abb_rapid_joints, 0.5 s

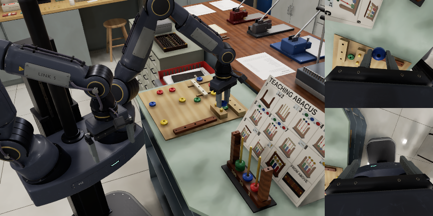R joints -56 22 -10 107 -11 67 52, 308 16 1040, 0 0 -100, 0 -100 0, 110. L joints 33 15 -29 102 -4 47 -59, 255 555 911, 0 0 -100, -2 -100 0, 35. Torso joints 504. Base. Camera 927 -244 1613, -67 48 -57, 63 77 -9
T_ROB_R: MoveAbsJ [-55.9,21.9,-9.7,106.6,-11.0,67.0,52.0], vmax, fine, tool0;
T_ROB_R: g_MoveTo 110.0;
T_ROB_L: MoveAbsJ [33.0,14.8,-29.1,102.1,-3.9,47.3,-59.2], vmax, fine, tool0;
T_ROB_L: g_MoveTo 34.6;
Set_torso [504.0];
Set_base [0.0,0.0,0.0];

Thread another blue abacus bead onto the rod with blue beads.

T_ROB_R: MoveAbsJ [-55.8,22.0,-9.7,106.7,-11.0,66.8,52.0], vmax, fine, tool0;
T_ROB_L: MoveAbsJ [17.4,17.8,-26.4,95.9,-8.5,54.7,-47.6], vmax, fine, tool0;
T_ROB_L: g_MoveTo 0.0;
Set_torso [505.2];
